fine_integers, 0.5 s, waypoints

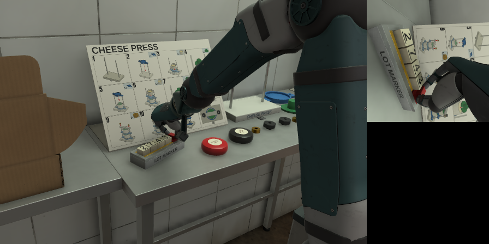R -52 -544 47, -48 -27 -83, 41 -91 6, 8, tips 16 30 124, 18 60 125, 7 45 63. Base. Camera 400 104 430, -55 -73 -40, -81 59 5
-5204,-54419,4704,27946,5738,-8167,807,1573,2973,12373,1752,6048,12503,689,4511,6321,0,0,0

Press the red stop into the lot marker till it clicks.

-5112,-54441,5213,27937,5743,-8188,2975,1483,1157,12397,1541,8090,12545,689,4410,6821,3,0,2
